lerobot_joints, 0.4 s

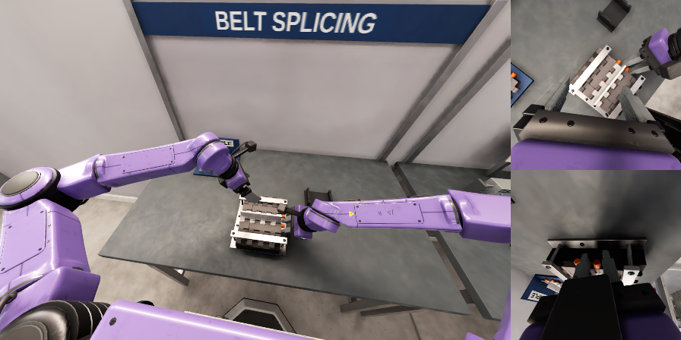R joints 111 40 49 127 61 42 -12, 412 -57 904, 22 38 -90, -97 -1 -24, 26. L joints 93 55 93 123 68 77 -12, 463 81 1044, 24 -41 -88, -86 -51 0, 92. Torso joints 779. Base. Camera 129 13 1495, 67 10 -73, 15 -99 0
{"right_j1.pos": 111.5, "right_j2.pos": 40.1, "right_j3.pos": 49.4, "right_j4.pos": 127.2, "right_j5.pos": 61.2, "right_j6.pos": 42.3, "right_j7.pos": -11.7, "right_grip.pos": 27, "left_j1.pos": 92.9, "left_j2.pos": 54.7, "left_j3.pos": 92.7, "left_j4.pos": 122.7, "left_j5.pos": 68.2, "left_j6.pos": 76.8, "left_j7.pos": -11.9, "left_grip.pos": 98, "t1.pos": 779.0, "forward.pos": 0.0, "left.pos": 0.0, "turn_left.pos": 0.0}

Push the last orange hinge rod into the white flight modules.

{"right_j1.pos": 116.8, "right_j2.pos": 45.7, "right_j3.pos": 47.9, "right_j4.pos": 131.2, "right_j5.pos": 65.6, "right_j6.pos": 43.7, "right_j7.pos": -17.3, "right_grip.pos": 27, "left_j1.pos": 93.0, "left_j2.pos": 54.7, "left_j3.pos": 92.7, "left_j4.pos": 122.8, "left_j5.pos": 68.1, "left_j6.pos": 76.9, "left_j7.pos": -11.8, "left_grip.pos": 98, "t1.pos": 779.1, "forward.pos": -0.1, "left.pos": 0.0, "turn_left.pos": 0.0}
